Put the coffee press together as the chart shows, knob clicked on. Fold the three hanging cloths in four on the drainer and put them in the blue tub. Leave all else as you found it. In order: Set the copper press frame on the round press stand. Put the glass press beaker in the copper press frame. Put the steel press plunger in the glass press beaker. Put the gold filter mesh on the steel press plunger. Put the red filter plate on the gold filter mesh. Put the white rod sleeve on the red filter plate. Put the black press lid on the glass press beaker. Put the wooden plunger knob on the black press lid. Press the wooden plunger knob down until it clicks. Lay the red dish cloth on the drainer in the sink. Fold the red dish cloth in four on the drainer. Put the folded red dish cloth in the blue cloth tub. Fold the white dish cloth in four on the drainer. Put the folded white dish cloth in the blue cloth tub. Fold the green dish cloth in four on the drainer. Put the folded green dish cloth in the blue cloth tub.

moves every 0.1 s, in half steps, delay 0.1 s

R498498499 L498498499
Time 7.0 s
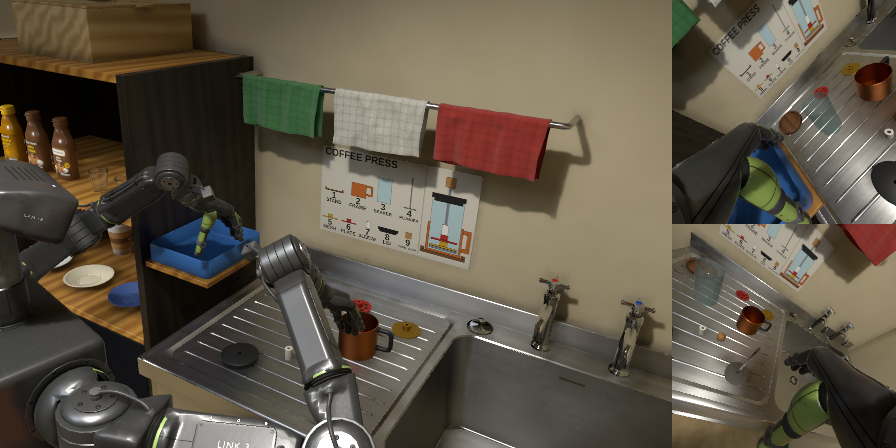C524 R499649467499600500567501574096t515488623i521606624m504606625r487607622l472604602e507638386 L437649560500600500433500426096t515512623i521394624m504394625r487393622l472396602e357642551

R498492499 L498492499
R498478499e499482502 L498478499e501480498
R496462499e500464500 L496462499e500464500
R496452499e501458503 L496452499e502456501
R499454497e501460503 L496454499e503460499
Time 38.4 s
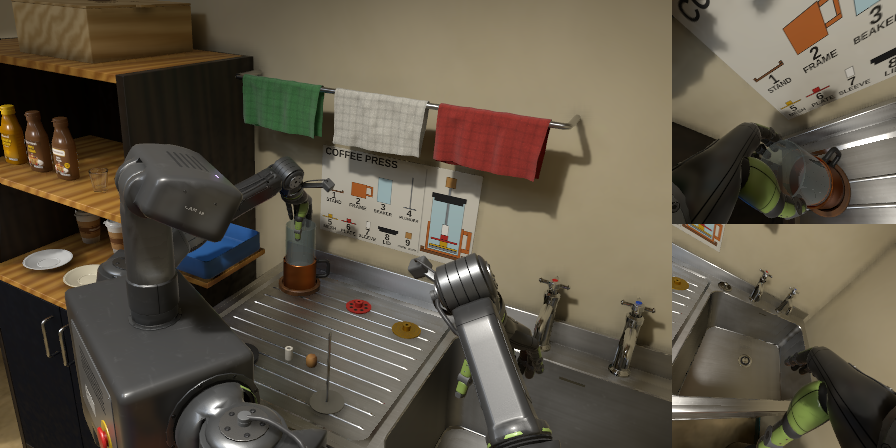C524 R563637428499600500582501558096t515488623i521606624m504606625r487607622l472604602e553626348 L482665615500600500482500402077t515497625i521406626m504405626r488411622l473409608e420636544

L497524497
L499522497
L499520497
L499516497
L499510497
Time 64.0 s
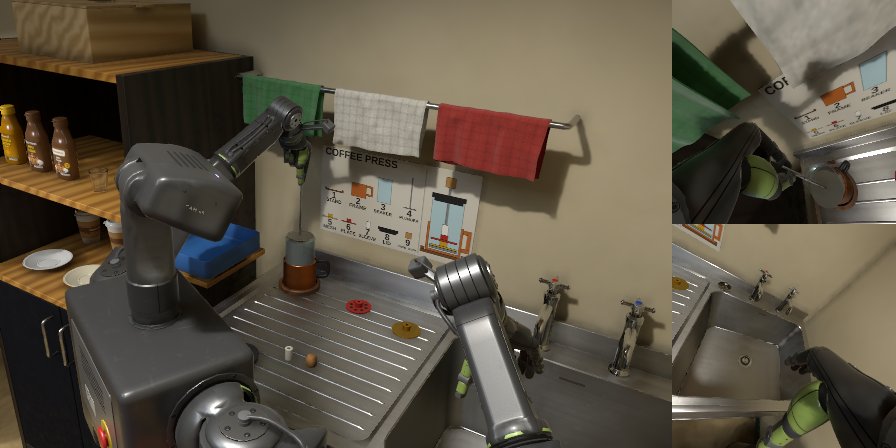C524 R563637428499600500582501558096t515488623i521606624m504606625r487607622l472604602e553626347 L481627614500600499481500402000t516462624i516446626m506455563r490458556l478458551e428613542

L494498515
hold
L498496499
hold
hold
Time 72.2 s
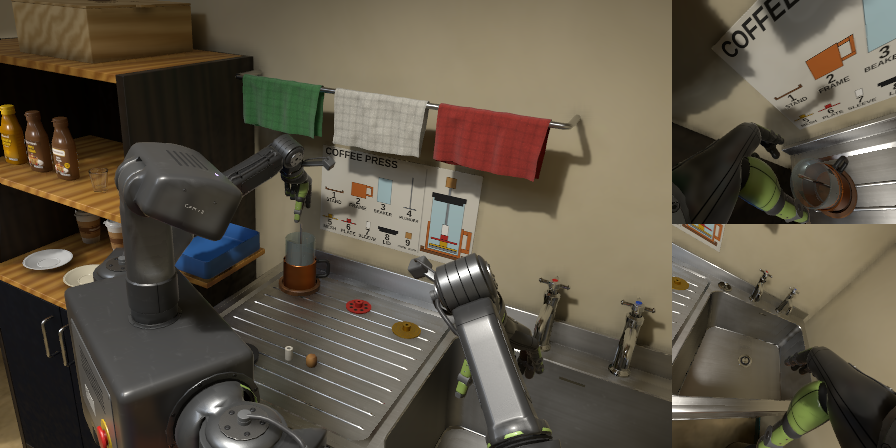C524 R563637428499600500582501558096t515488623i521606624m504606625r487607622l472604602e553626347 L481650617500600499482499402094t515510623i522397625m504403626r490460566l478461559e423625544

hold
Lt500496501i500503501m500503500
L510496487501502498500t500483502i500512501m500512500
L525496475501506498500i500512501m500512500
L538498463500512500500t500488500i500510499m500512500
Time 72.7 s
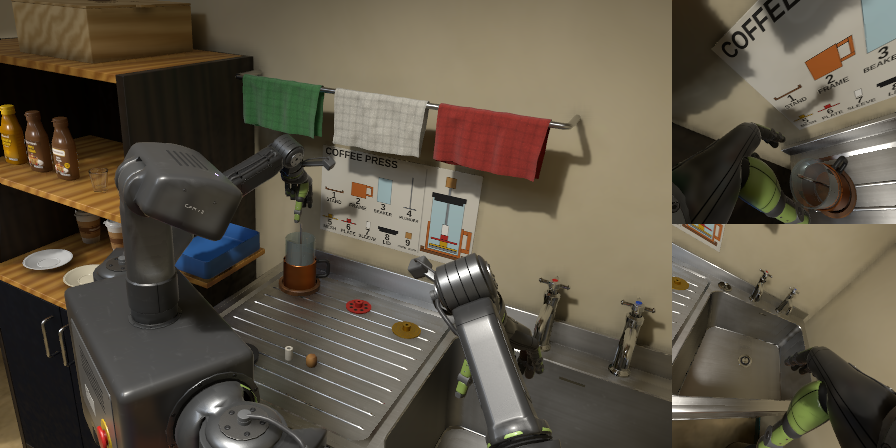C524 R563637428499600500582501558096t515488623i521606624m504606625r487607622l472604602e553626347 L483650615501600500481500402082t515501625i523404626m506403625r490460566l478461559e423626544

L549498452500514500500t500491499i500509499m500512500
L559500443502516501500t500490500i500511500m500512500e516502498
L566502440500520500500t500488500i500512500m500512500e522502498
L572506438500522500500t500498500i500501500m500501500e531506497
L574516437500522500500t501494499i500502499m500502499r500500499l501500499e534508496
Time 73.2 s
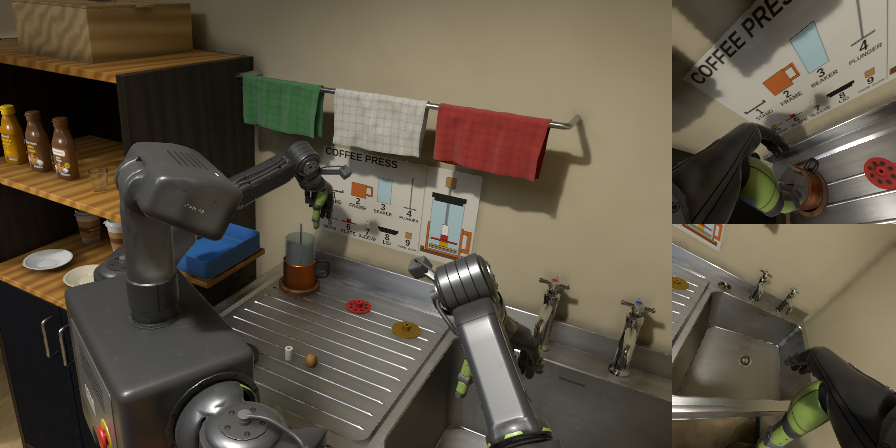C524 R563637428499600500582501558096t515488623i521606624m504606625r487607622l472604602e553626347 L499651602500600500466500406048t515484625i523421625m506422625r490460566l478461559e428627543

L575524441500522500500t500497500i500505500m500504500r500500501l501500500
L576530444500524500500i500505500m500505500r500500501
L575534446500524500500i500504500l500500501
L574536447500522500500t500495500m500502500r500500499l499500500
L573536449498522499500t500499500i500501500m500501500r500500499l500501500
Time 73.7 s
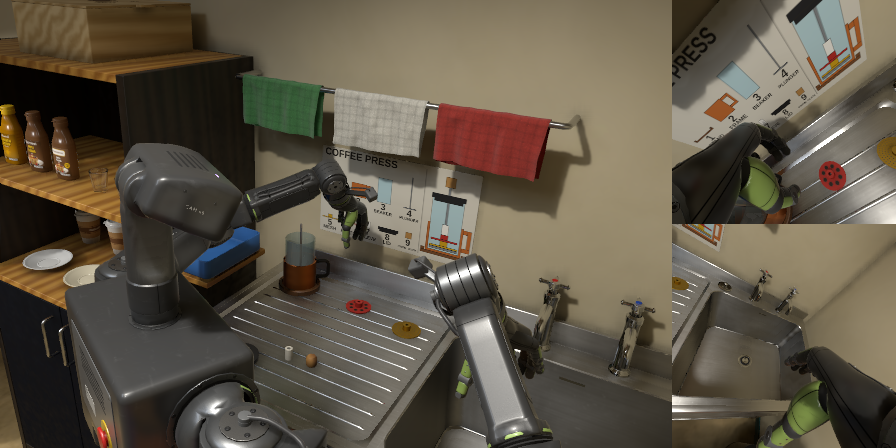C524 R563637428499600500582501558096t515488623i521606624m504606625r487607622l472604602e553626347 L518658588500600500448500415041t515481624i523424625m506425625r490460567l479461559e436631541

L574538447498522499500t500501500
L574536447501522498500t500502500l501500500
L574536447503524499500
L571540450501524498500e553512474
L568546451500524500500e553508469
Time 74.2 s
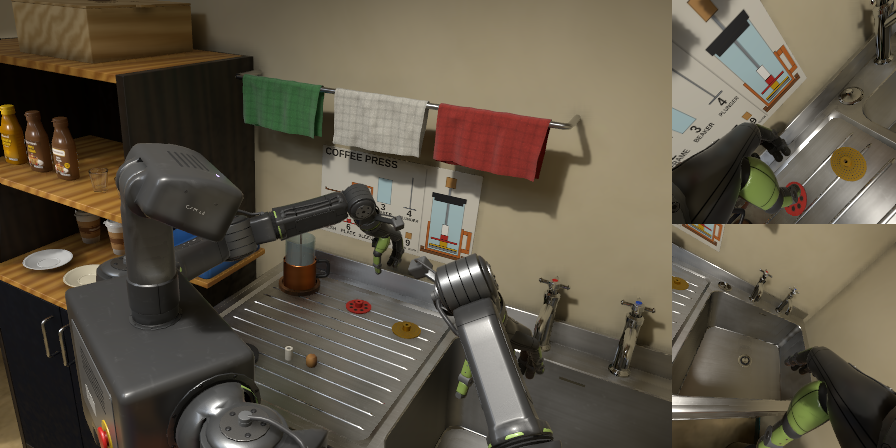C524 R563637428499600500582501558096t515488623i521606624m504606625r487607622l472604602e553626347 L541670573500600500429500430040t515481624i523425625m506426625r490460566l479461559e453636535

L556554460500518500500e549518468
L539564470501510498500e536528473
L521568485501504498500
L505562493
L496552499
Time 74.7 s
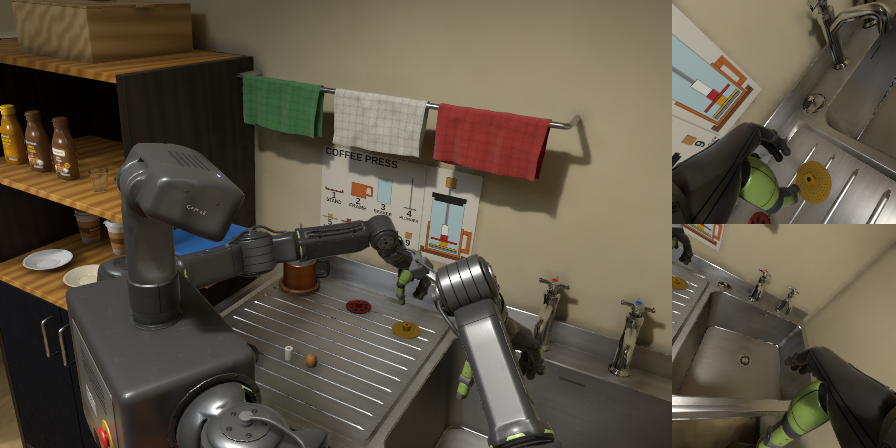C524 R563637428499600500582501558096t515488623i521606624m504606625r487607622l472604602e553626347 L554688564499600500421499439040t515481624i523425625m506426625r490460566l479461559e461643528

L496538500
L498522499
hold
hold
hold
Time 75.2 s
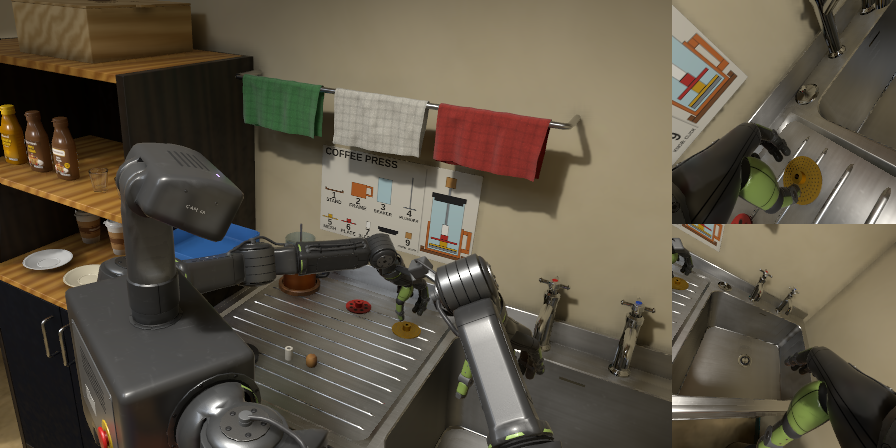C524 R563637428499600500582501558096t515488623i521606624m504606625r487607622l472604602e553626347 L554695565500600500421500438040t515481624i523425625m506426625r490460566l479461559e461645528

hold
hold
L496498500
L495496502
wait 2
L494512500t500497500i500501500m500502500
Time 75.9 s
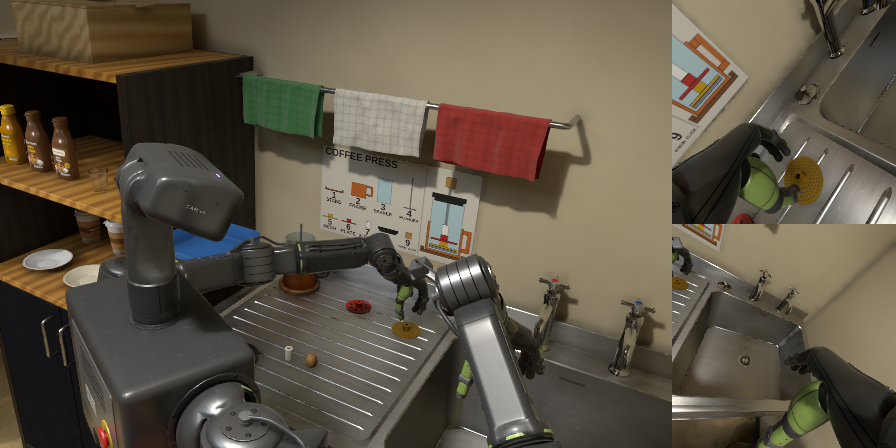C524 R563637428499600500582501558096t515488623i521606624m504606625r487607622l472604602e553626347 L553695565500600500421500438040t515481624i523425625m506426625r490460566l479461559e461645528

L490524498m500501500
L490530498t501492499i500503500m500503499r500500499l500500499
L494528498t500498500i500501500m500501500r500500501l499500500
L496524499t500494499i500503500m500503500r500500499l500500499
L496520499t500499500i500501500m500500501r500500501l500500501
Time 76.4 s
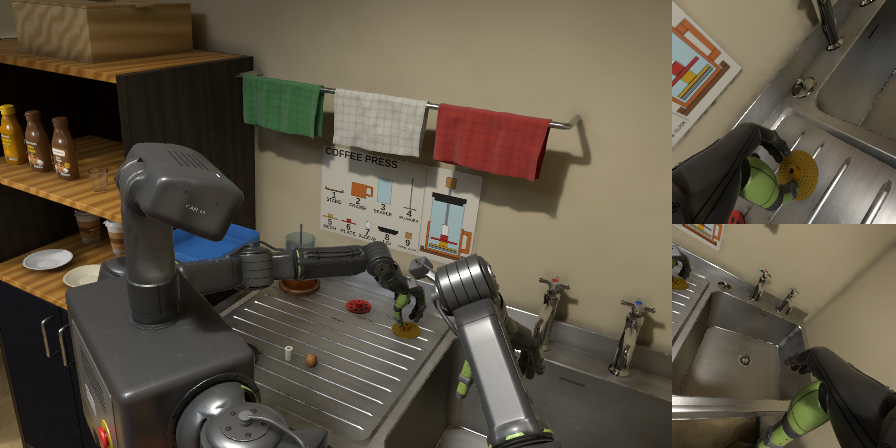C524 R563637428499600500582501558096t515488623i521606624m504606625r487607622l472604602e553626347 L552702565500600500421500438032t515475624i523428625m506428625r490460566l478461559e460649527

L498510499t500494499i500503500m500503500r500500499l501500499
Lt500504500i500501500m501500500r500500501l500500501
Lm501500500
Lt500505501m500499500
Lt500497500i500504500m499505500
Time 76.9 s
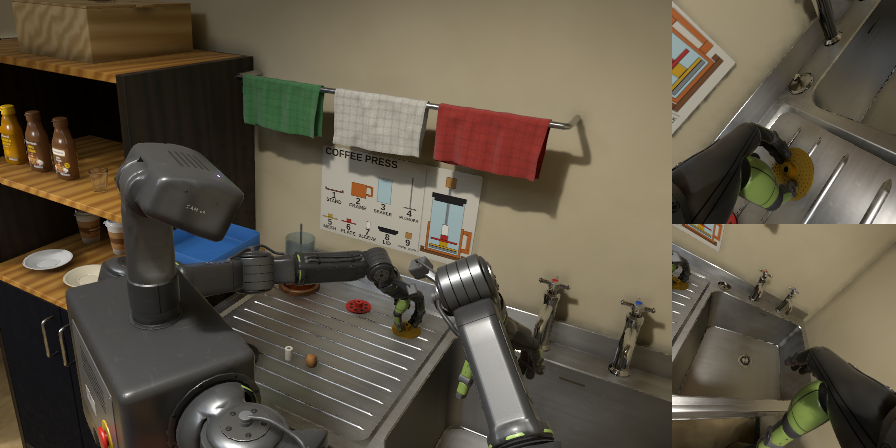C524 R563637428499600500582501558096t515488623i521606624m504606625r487607622l472604602e553626347 L552704565500600500421500438030t515475624i523430625m507430625r490460566l479461560e460650527

Lt500496500
Lt500496500i500504500m500505500
Lt500497500i500504500m500505500
Lt500497500i500504500m500505500
Lt500497500i500504500m500505500
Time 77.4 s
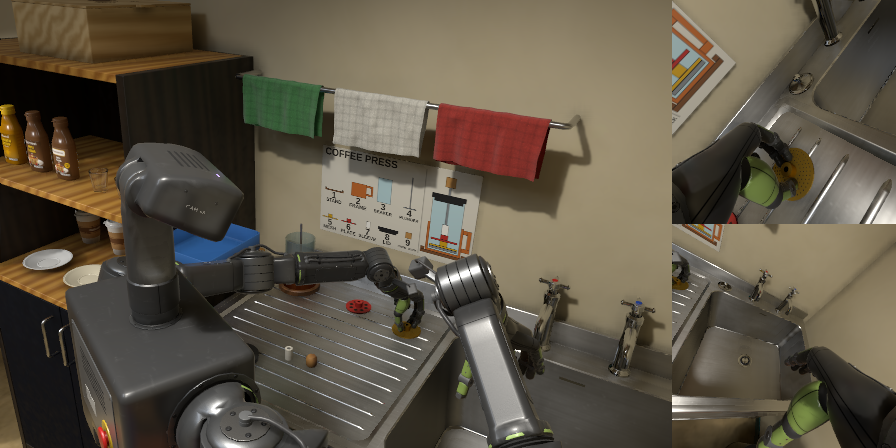C524 R563637428499600500582501558096t515488623i521606624m504606625r487607622l472604602e553626347 L552704565500600500421500438020t515471624i523436625m506437625r490460566l478461560e460650527

Lt500497500i500504500m500505500
Lt500496500i500504500m500505500
Lt499501500i500504500m500500499
L496498499t500497499i500501500m500502499
Lt500491498i499502499m500504498r500500498l501500498
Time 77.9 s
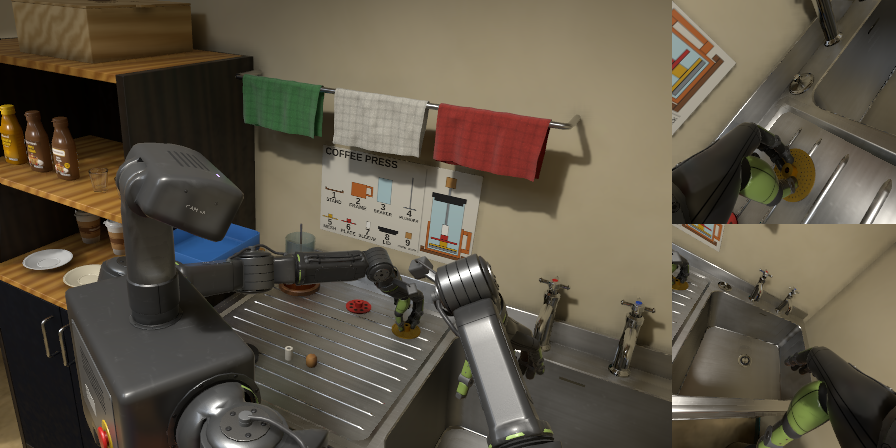C524 R563637428499600500582501558096t515488623i521606624m504606625r487607622l472604602e553626347 L552704565500600500421500438015t515471625i524441626m506441625r490460566l478461560e460650527

Lt501489497m500505498r500500497
Li499503498r500500497l501500497
Li500505498m500505498r500500497
Lr500500497l501500497
Lr500500497
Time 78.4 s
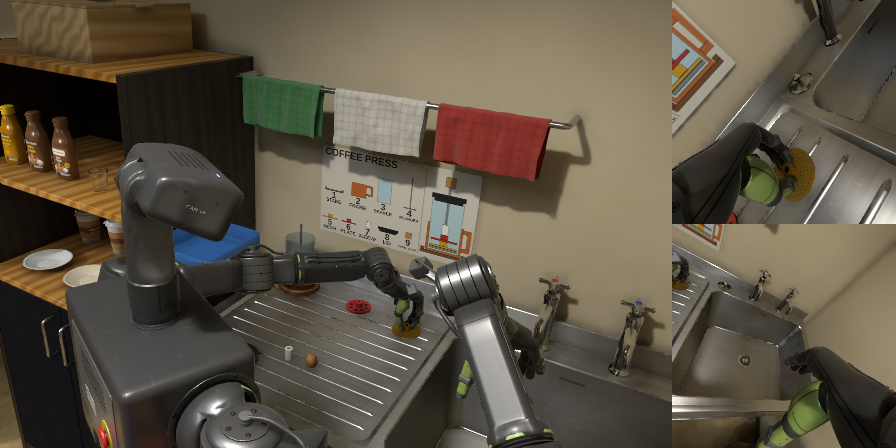C524 R563637428499600500582501558096t515488623i521606624m504606625r487607622l472604602e553626347 L552704565500600500421500438013t516469624i524440625m506442625r490460562l479461556e460650527

hold
L496494499i499504499r500500497l500500498
L496480499
L496464499
L494450498r499499498l500499499
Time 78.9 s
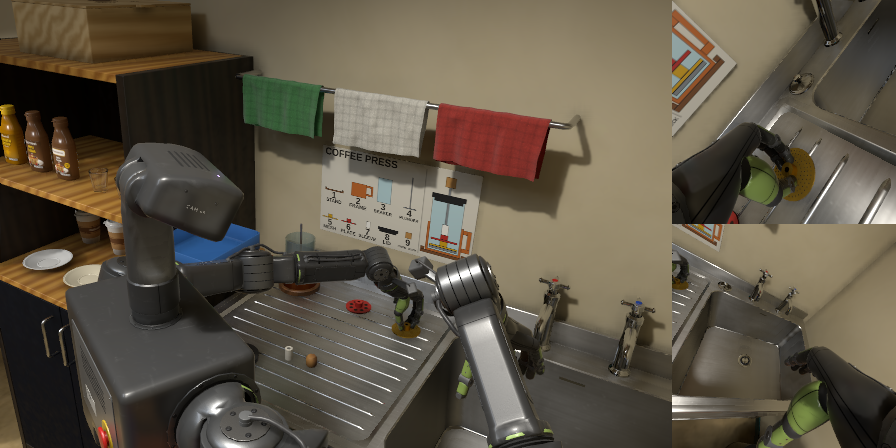C524 R563637428499600500582501558096t515488623i521606624m504606625r487607622l472604602e553626347 L552702565500600500421500438013t516469624i524440625m507442625r491460558l479461553e460648528

L492444499
L483438504500498500500
L474436511500494500500r500498499l500499499e482470519
L461436523498490499500e472468523
L452438531498486499500
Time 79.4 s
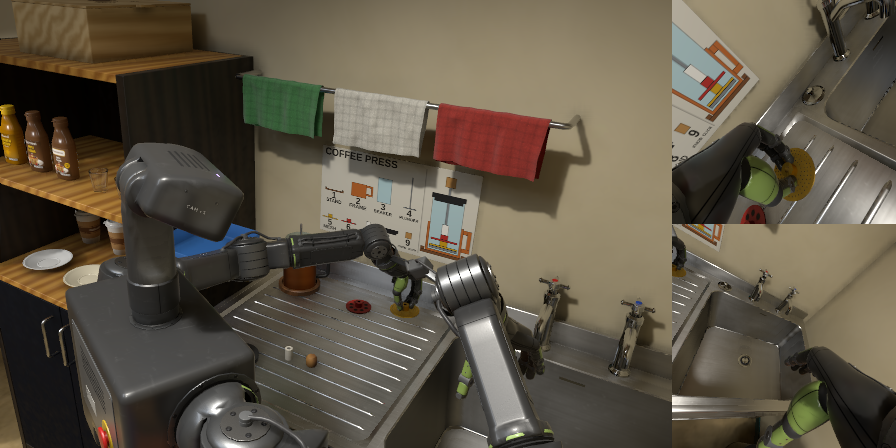C524 R563637428499600500582501558096t515488623i521606624m504606625r487607622l472604602e553626347 L548686567500600500423500436013t516469624i524440625m507442625r490459557l478459552e454641533

L446442535500484500500
L446442535500484500500
L446442535500484500500
L446442535499484502500
L446442535499484502500
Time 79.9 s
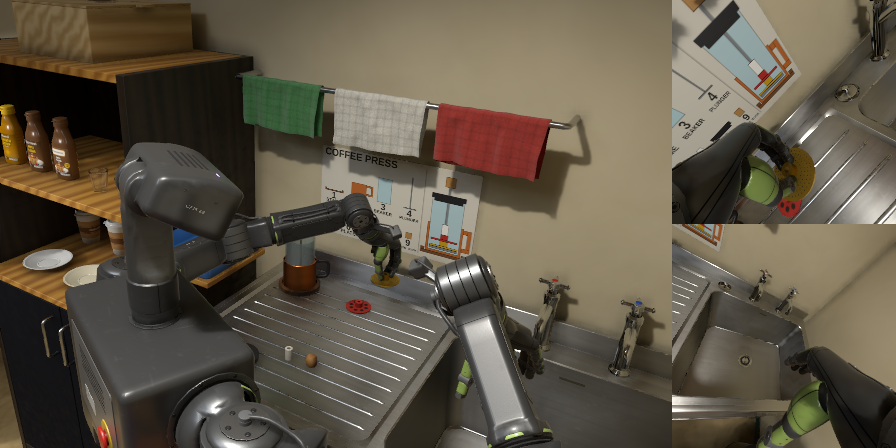C524 R563637428499600500582501558096t515488623i521606624m504606625r487607622l472604602e553626347 L534670576501600500434501425013t516469624i524440625m507442625r490458556l478459551e444635539

L446440535500484500500
L444440534500484500500
L444442534500484500500
L443448536500484500500
L442454540500484500500
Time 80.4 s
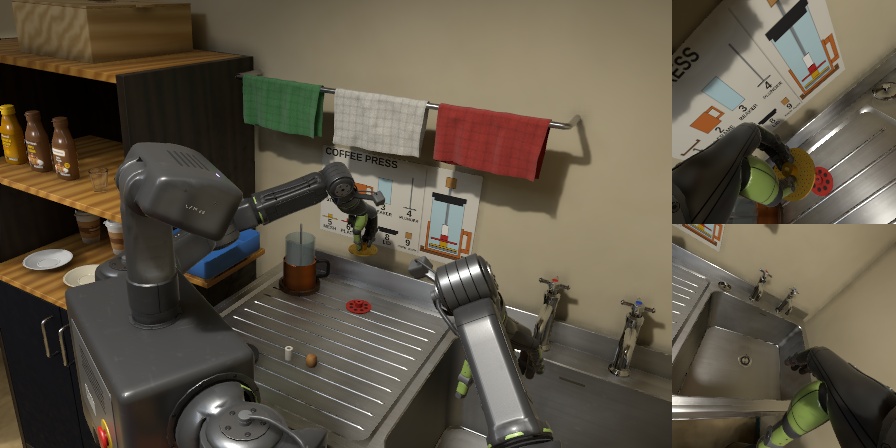C524 R563637428499600500582501558096t515488623i521606624m504606625r487607622l472604602e553626347 L519655586501600500446501416013t516469624i524440625m507442625r490458556l478459551e436629541

Re501502503 L438462544500482500500e476476506
L435472546500482500500
L434482549500480500500
L433490551499480502500
L434496549500482500500
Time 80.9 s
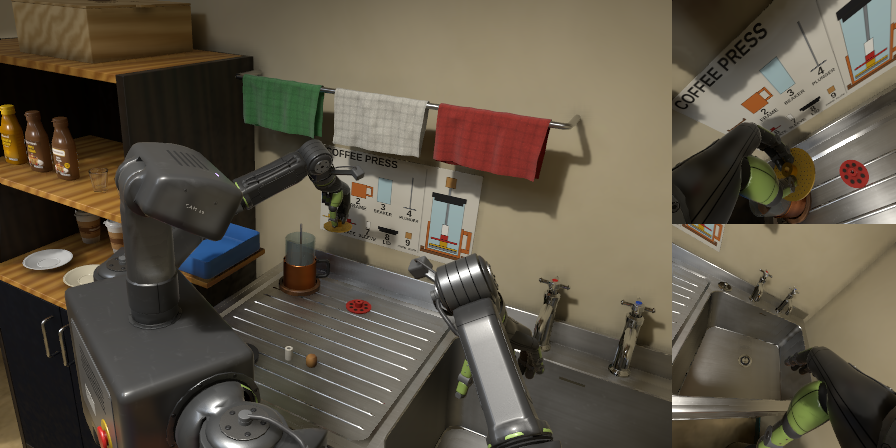C524 R563637428499600500582501558096t515488623i521606624m504606625r487607622l472604602e553626347 L502647599501600500462500408013t516469624i524440625m507442625r490458556l478459551e429625543

L436500548502482501500
L440500543502482501500
L449498538500486500500
L455500534500488500500
L461502528502488501500t502491498i499505499r500499499l500499499
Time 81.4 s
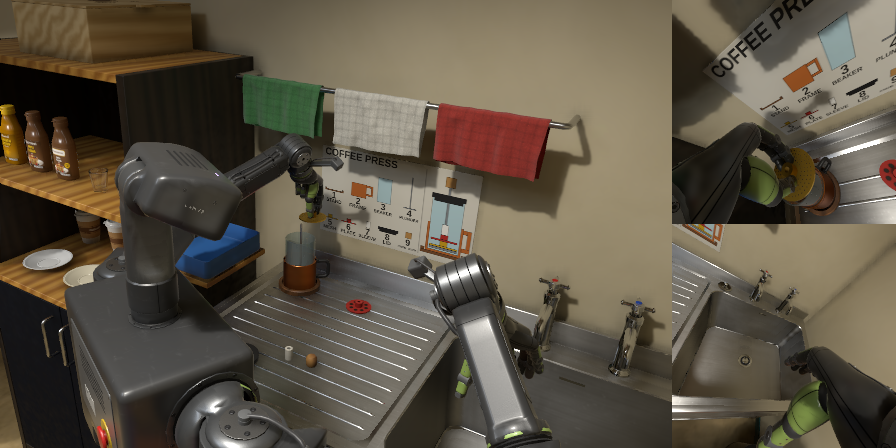C524 R563637428499600500582501558096t515488623i521606624m504606625r487607622l472604602e553626347 L486648612500600500477500403013t516469624i524440625m507442625r490458556l478459551e423625544

L471510519502492501500
L483516511500496500500
L492518503
L496514499
L500506496
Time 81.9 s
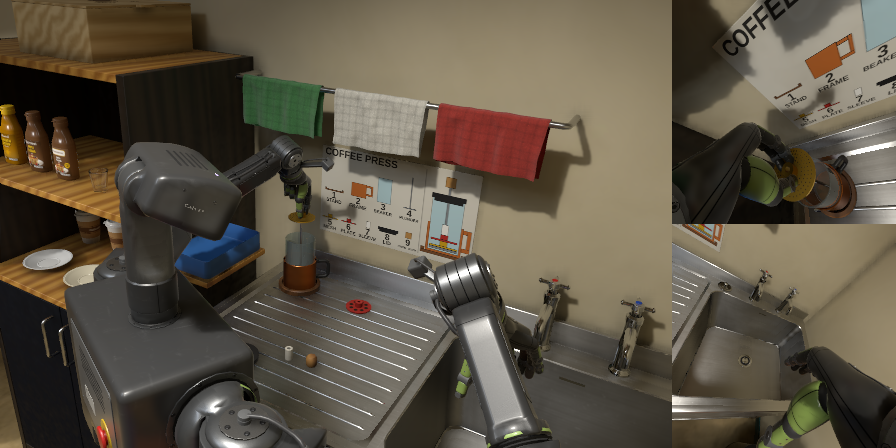C524 R563637428499600500582501558096t515488623i521606624m504606625r487607622l472604602e553626347 L481652616500600500482500402013t517469624i524440626m507442625r490457556l478458550e421627544

L500500496
hold
Lt499491498m500504499
hold
hold
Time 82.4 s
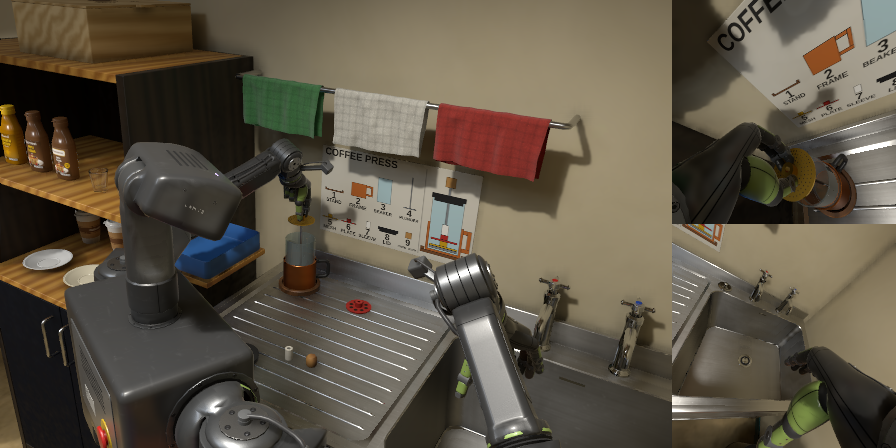C524 R563637428499600500582501558096t515488623i521606624m504606625r487607622l472604602e553626347 L481653616500600500482500402013t516469624i524440625m507442626r490457556l478458550e421627544

L501496496
L502496494
hold
hold
hold
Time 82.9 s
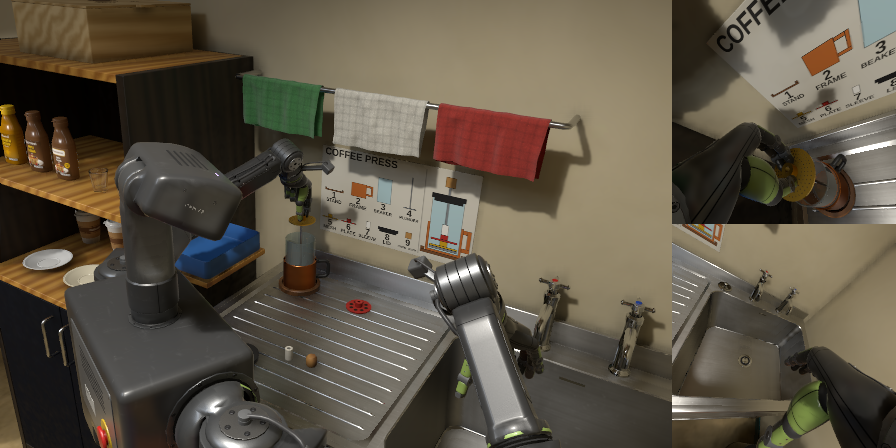C524 R563637428499600500582501558096t515488623i521606624m504606625r487607622l472604602e553626347 L481653616500600500482500402013t516469624i524440625m507442626r490457556l478458550e421627544

L496502499
L496506500
L497506501e499498502
L498506499e498498499
L499508497
L500510496
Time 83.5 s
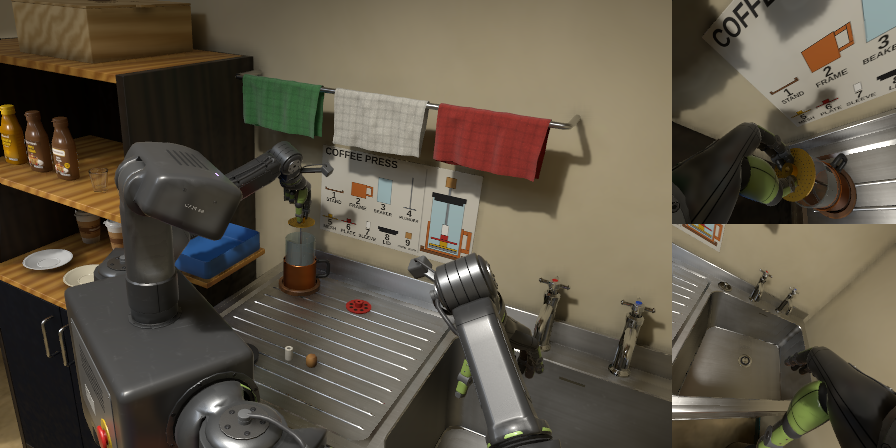C524 R563637428499600500582501558096t515488623i521606624m504606625r487607622l472604602e553626347 L481655617500600500482500402013t516469624i524440625m507442626r490457556l478458550e420628544

L499508497t501491497m499505498
L499506497
L497508497
L497508497
L499508497
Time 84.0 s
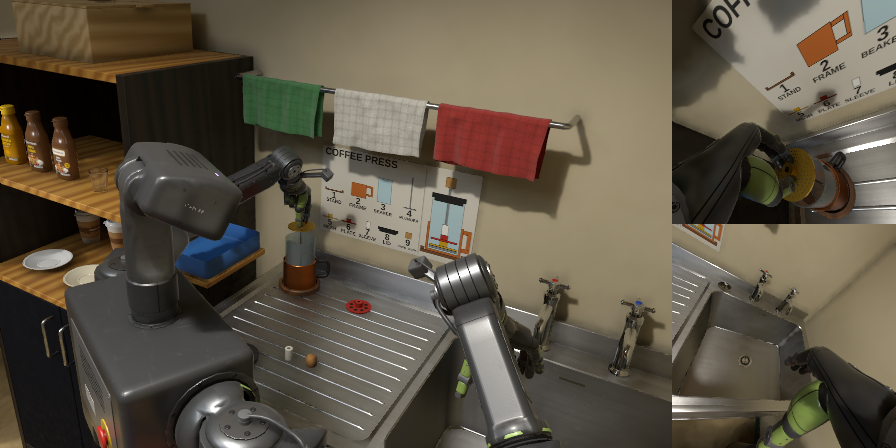C524 R563637428499600500582501558096t515488623i521606624m504606625r487607622l472604602e553626347 L481658616500600500482500402012t516469624i524440625m506442626r490457556l478458550e420629544

L499506497
L500502496
hold
L499498497
hold
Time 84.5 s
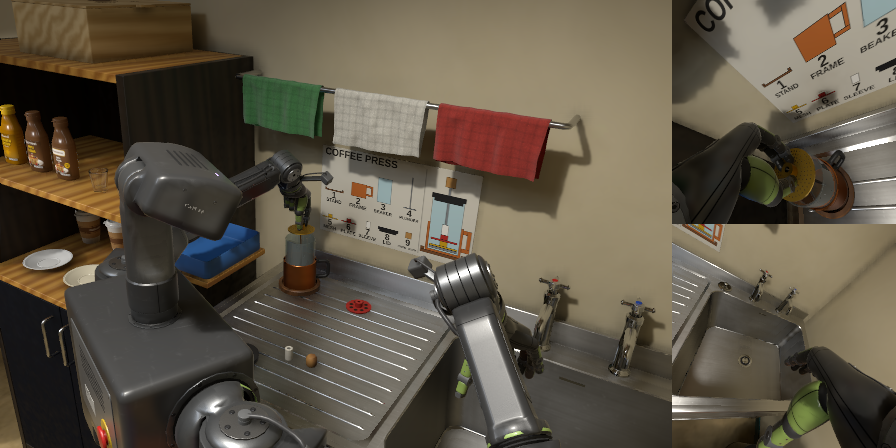C524 R563637428499600500582501558096t515488623i521606624m504606625r487607622l472604602e553626347 L481660616500600500482500402012t516469624i524440625m506442626r490457556l478458550e419630544

L499498497
L499504497
L497510497
L497512497
L497514497
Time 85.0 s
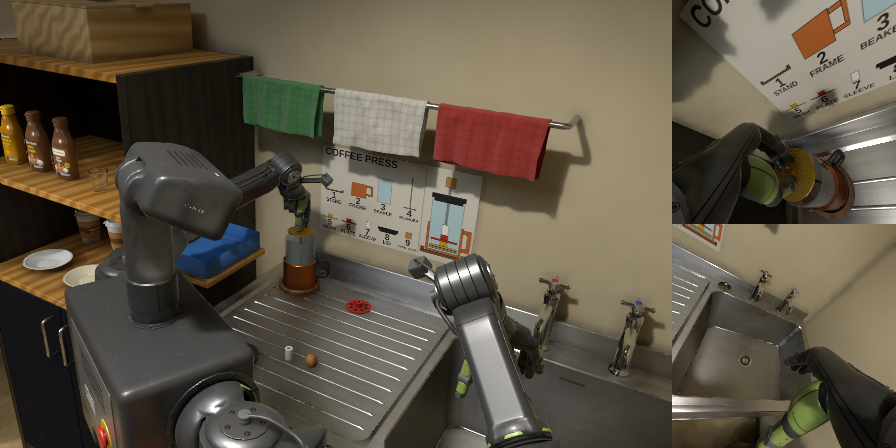C524 R563637428499600500582501558096t515488623i521606624m504606625r487607622l472604602e553626347 L481662616500600500482500402012t516469624i524440625m506442626r490457556l478458550e419631544

L497514497
L499514497
L499514497
L500514496
L499514497
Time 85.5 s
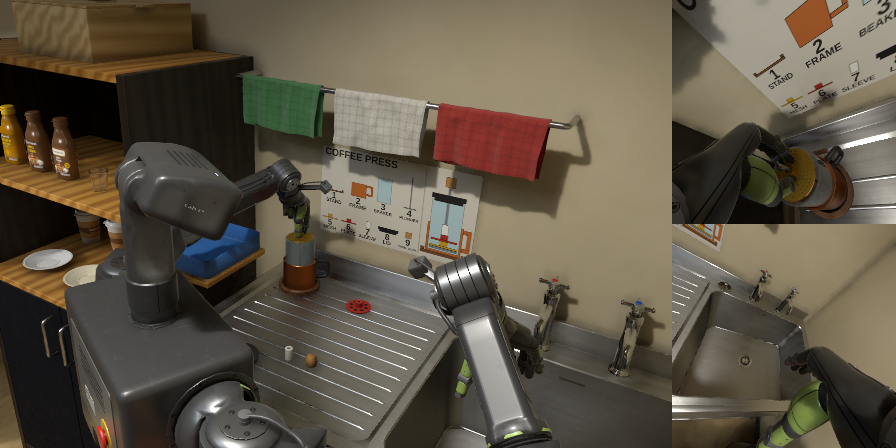C524 R563637428499600500582501558096t515488623i521606624m504606625r487607622l472604602e553626347 L480666616500600500482500402012t516469624i524440626m506442626r490457556l478458550e418633544

L499512497
L499506497
hold
hold
Lt501494499m500503499
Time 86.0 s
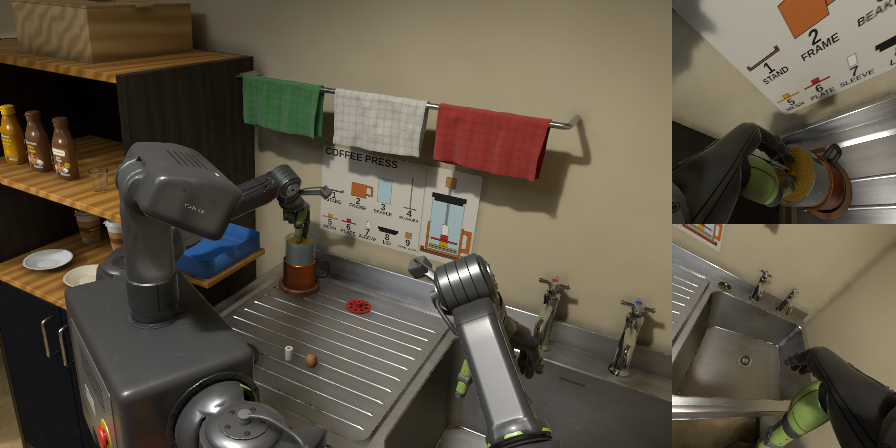C524 R563637428499600500582501558096t515488623i521606624m504606625r487607622l472604602e553626347 L480669616500600500482500402012t516469624i524440626m506442626r490457556l478458550e417634544

Lt500498500i500501500m500501500
Lt500501500i500499500m500499500
Lt500503500i500496500m500497500
Lt500504500i500495500m500495500
Lt500511500i500488500m500486500r500502504l500502504
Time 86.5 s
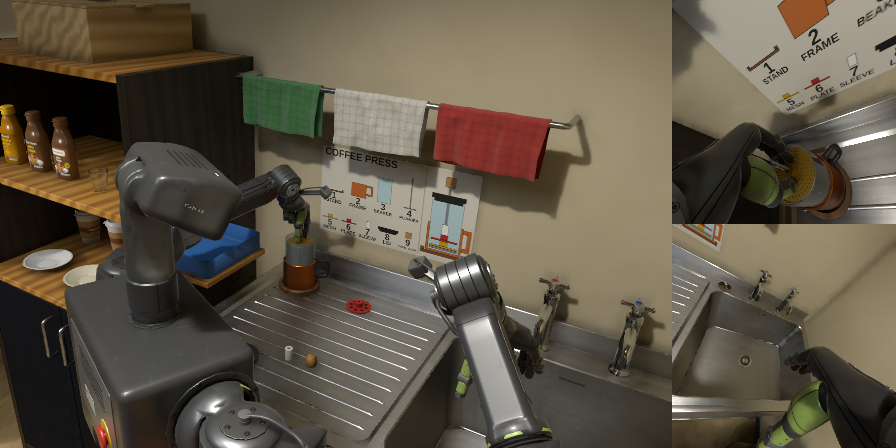C524 R563637428499600500582501558096t515488623i521606624m504606625r487607622l472604602e553626347 L480669616500600500482500402020t516472624i524437626m506439626r490457556l478458550e418634544

Lt499507500i500491500m500488499r500501503l500501503
Lm500493499r500502506l501502505
Lr500501504l501501503
hold
Lr500500502l500500502
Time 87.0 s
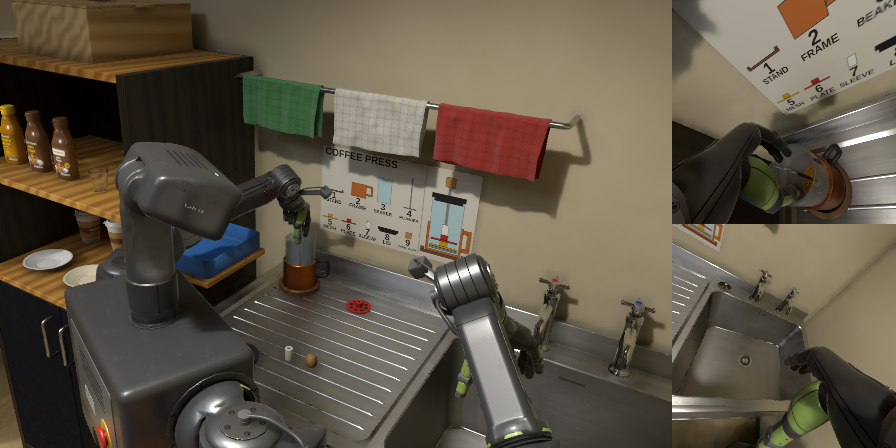C524 R563637428499600500582501558096t515488623i521606624m504606625r487607622l472604602e553626347 L481669616500600500482500402037t515479624i524428626m506428625r490460563l478461557e418634544

Lr500500502
Lr500500502l500500502
Lr500500502
Lr500500502l501500502
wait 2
L499478497
L499456497
L500440496
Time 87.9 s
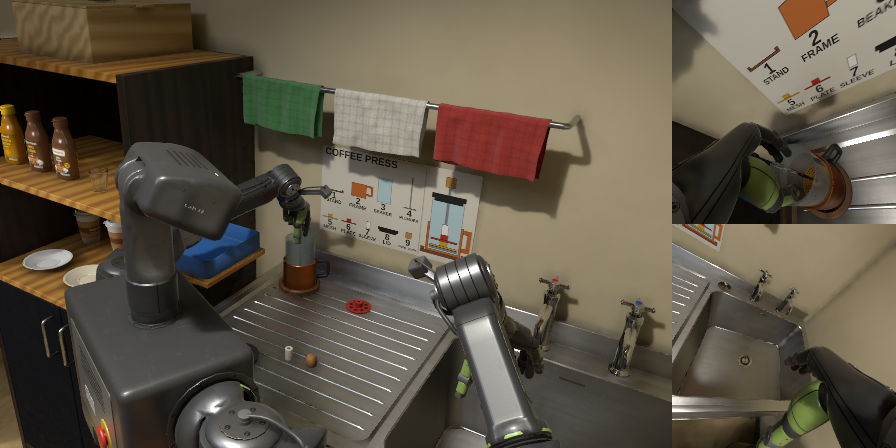C524 R563637428499600500582501558096t515488623i521606624m504606625r487607622l472604602e553626347 L480666616500600500482500402037t515479625i524428626m506428625r490460566l479461560e418632544

L501434496
L501436496
L500444496
L500464496
hold
